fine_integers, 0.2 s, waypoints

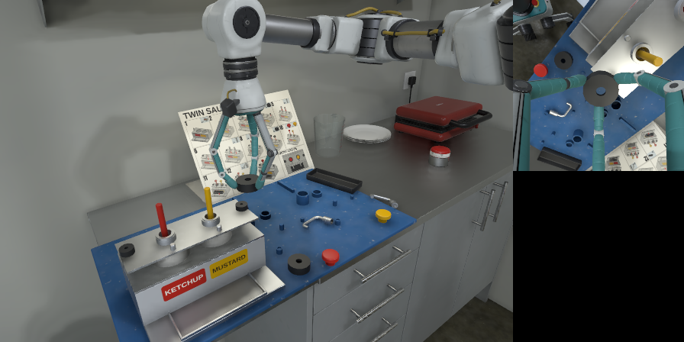R 403 -390 221, -1 1 -100, 71 -70 -1, 44, tips 0 -25 199, 26 16 199, -25 15 199. Base. Camera 381 203 525, 1 -90 -43, -100 2 -6
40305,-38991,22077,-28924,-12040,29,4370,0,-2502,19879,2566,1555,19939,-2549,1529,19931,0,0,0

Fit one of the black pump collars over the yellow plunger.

45526,-37833,24476,-26875,-16213,-45,2929,0,-957,19433,451,258,19267,-454,259,19271,17,30,10
